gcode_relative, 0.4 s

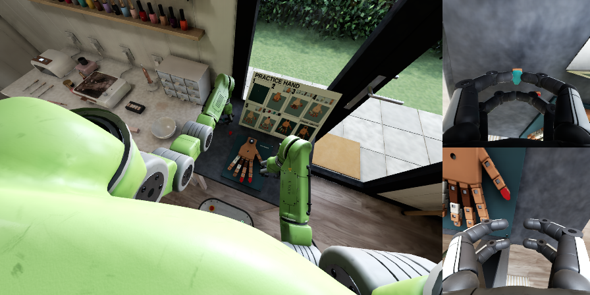R 362 -114 88, 0 0 -100, 21 -98 0, 22, tips 19 -19 131, 18 19 130, -18 18 130, -18 -18 131. L 587 215 29, -13 -4 -99, 28 -96 0, 10, tips 18 14 130, 18 -13 130, -18 -6 130, -18 6 130. Base. Camera 92 24 759, 41 17 -90, 38 -93 0

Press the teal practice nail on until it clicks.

T1 G91 G1 X-0.4 Y0.0 Z0.2
T2 G91 G1 X-82.9 Y-47.1 Z18.7 A0.2 B0.1 C-6.2 S0.2
T2 M100 (ring) 0.0 -1.4 -0.8
